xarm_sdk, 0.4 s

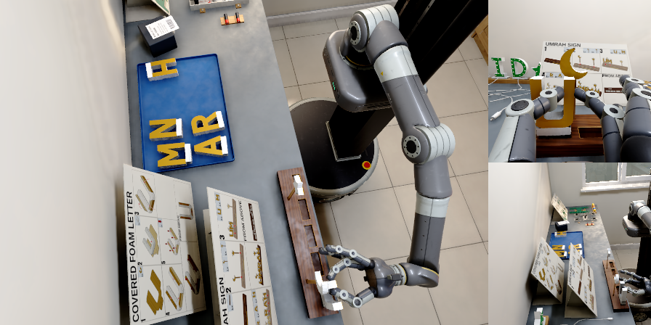R 300 698 125, 99 -3 13, -3 -100 -2, 14, tips 0 -21 175, 30 95 177, 0 17 178, -30 95 176. Base. Camera 562 663 1125, -6 -35 -94, -99 15 0
arm.set_servo_cartesian([300.3, 697.6, 125.0, -7.2, -82.3, -174.7])
arm.set_gripper_position(80)
arm.move_thumb(0.0, -21.0, 175.3)
arm.move_index(30.3, 94.8, 176.5)
arm.move_middle(0.0, 16.6, 177.9)
arm.move_ring(-30.3, 94.6, 176.0)
base.move(0.0, 0.0, 0.0)

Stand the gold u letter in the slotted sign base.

arm.set_servo_cartesian([299.3, 697.7, 122.3, -6.9, -82.3, -175.0])
arm.set_gripper_position(2)
arm.move_thumb(0.0, -15.9, 173.5)
arm.move_index(30.3, 95.3, 175.9)
arm.move_middle(0.0, 8.4, 175.1)
base.move(0.1, 0.0, 0.0)
